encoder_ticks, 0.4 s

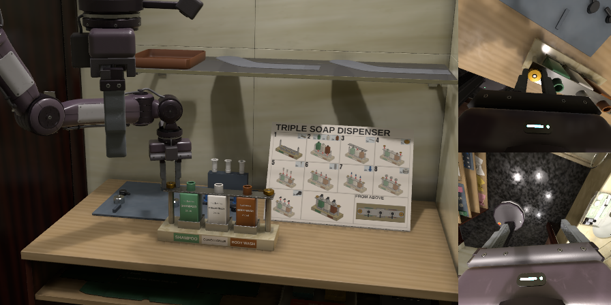R joints 0 135 -6 104 -71 42 109, 390 -470 537, 0 0 -100, 0 -100 0, 110. L joints 23 15 31 61 -33 -88 -89, 513 472 151, 0 -1 -100, 100 4 0, 26. Torso joints 928. Base. Camera 403 -1206 721, 15 95 -28, 99 -16 1
2050,3579,1985,3235,1235,2522,3289,110,2311,2222,2396,2741,1675,1045,1034,26,928,0,0,2048

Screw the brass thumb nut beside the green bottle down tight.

2050,3579,1985,3236,1235,2522,3289,110,2313,2222,2394,2740,1676,1044,1035,36,928,0,0,2048
